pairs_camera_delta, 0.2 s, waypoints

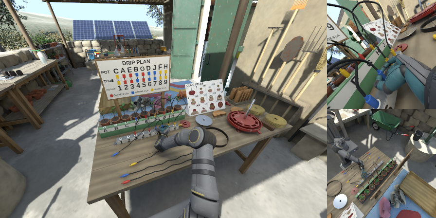R -12 131 901, -47 -33 81, 88 -18 44, 2, tips 15 28 90, 16 48 91, 6 38 52. Base. Head -20 34. Camera 1514, 0 -82 -57

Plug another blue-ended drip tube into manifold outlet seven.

position x=+0 y=+1 z=+1 rotation rx=-0.1 ry=-0.1 rz=+0.1 grip=-2 thumb thumb_x=+2 thumb_y=+15 thumb_z=-8 index index_x=+2 index_y=-14 index_z=-9 middle middle_x=+0 middle_y=+0 middle_z=+0 | base forward=+0 left=+0 turn_left=+0.0
